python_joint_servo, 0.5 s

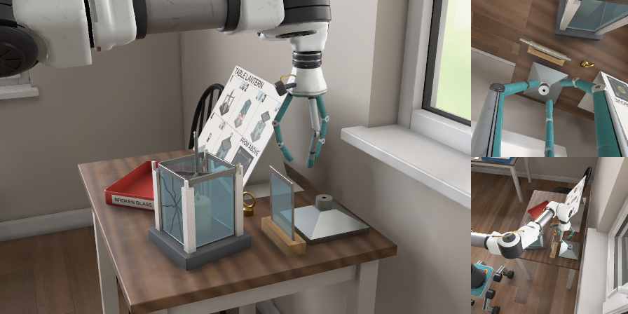R joints 45 95 -57 80 95 -77 -8, 350 -781 175, 0 -1 -100, 99 -11 0, 49, tips 0 -31 200, 27 16 199, -27 16 200. Torso joints 383. Base. Camera -696 -254 605, 89 -31 -35, -33 -94 -1
arm.servo_j([0.783, 1.650, -1.000, 1.390, 1.654, -1.342, -0.137])
arm.gripper.move(0.049)
arm.move_thumb(0.000, -0.031, 0.200)
arm.move_index(0.027, 0.016, 0.199)
arm.move_middle(-0.027, 0.016, 0.200)
torso.move(0.383)
base.move(0.000, 0.000, 0.000)

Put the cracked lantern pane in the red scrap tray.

arm.servo_j([0.835, 1.804, -0.938, 1.775, 1.698, -1.427, 0.544])
arm.move_thumb(0.000, -0.031, 0.199)
arm.move_index(0.026, 0.015, 0.199)
arm.move_middle(-0.027, 0.015, 0.200)
